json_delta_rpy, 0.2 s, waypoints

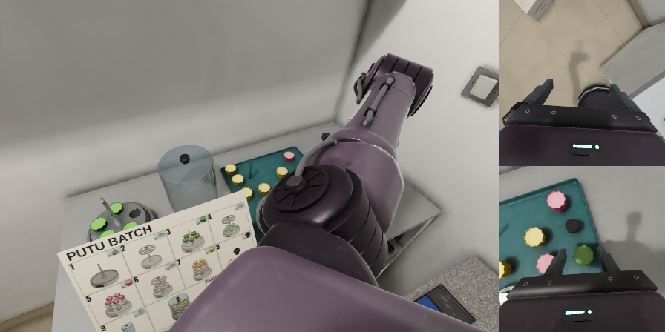R 122 -789 65, 31 -43 -85, -82 -57 0, 60. L 557 263 84, 10 0 -99, 0 -100 0, 110. Base. Head -66 45. Camera 86 -78 750, 28 -65 -70, -92 -40 0

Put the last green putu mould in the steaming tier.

{"right": {"position": {"x": -0.1, "y": -0.1, "z": -0.2}}, "left": {"position": {"x": 0.0, "y": -0.2, "z": 0.0}}, "base": {"forward": 0.0, "left": 0.1, "turn_left": 0.0}}
